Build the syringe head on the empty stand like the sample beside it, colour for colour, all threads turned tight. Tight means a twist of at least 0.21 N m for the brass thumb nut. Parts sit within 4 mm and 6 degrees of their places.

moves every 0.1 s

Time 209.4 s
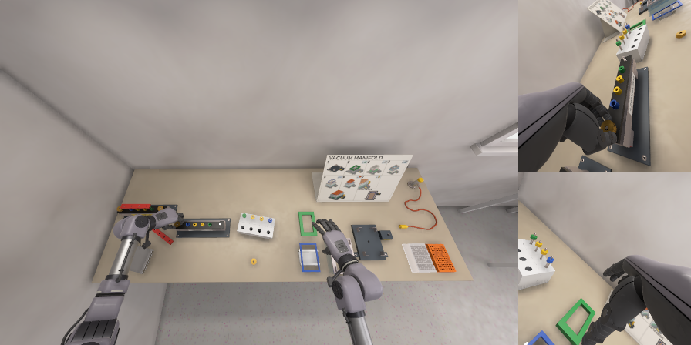C562 R564689276491594533476466591096t515488623i526605624m505606625r484606622l460602603e569640159 L400715296500600500420500440018t516474624i522440625m505441625r488457555l472459551e398641209 E500562

hold
hold
hold
L500500501500505500500
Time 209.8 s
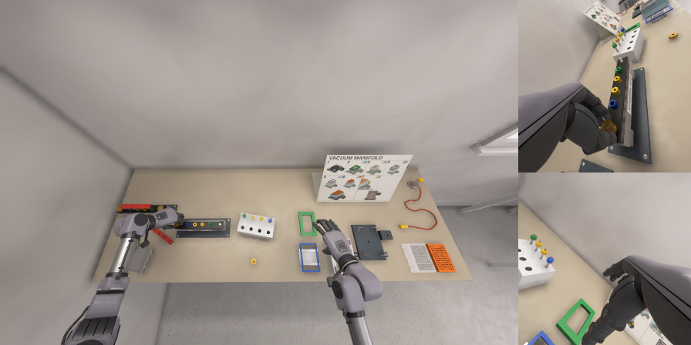C562 R564689276491594533476466591096t515488623i526605624m505606625r484606622l460602603e569640159 L400715296500600500418500443018t516474624i522440625m505441625r488457555l472459551e398641211 E500562

L500500500500508500500
L500500500500509500500
L500500500500509500500
L500500500500510500500
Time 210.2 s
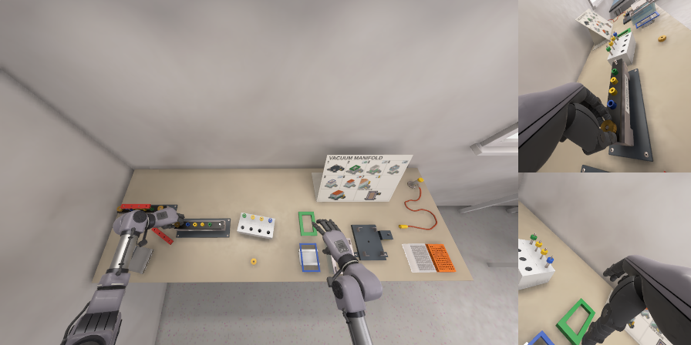C562 R564689276491594533476466591096t515488623i526605624m505606625r484606622l460602603e569640159 L400715296500600500412500452018t516474624i522440625m505441625r488457555l472459551e398641213 E500562

L500500500500510500500
L500500500500510500500t498460482m500519490
L500500500500509500500
hold
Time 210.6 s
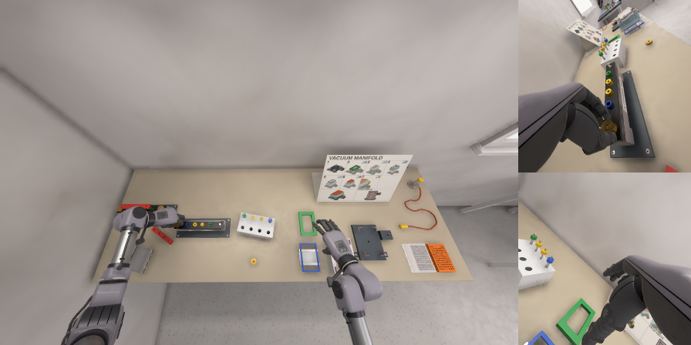C562 R564689276491594533476466591096t515488623i526605624m505606625r484606622l460602603e569640159 L400715296500600500407500463018t516474624i522439625m505441625r488457555l472459551e399641217 E500562

L500499500500503500500
hold
hold
L500500500499505500500
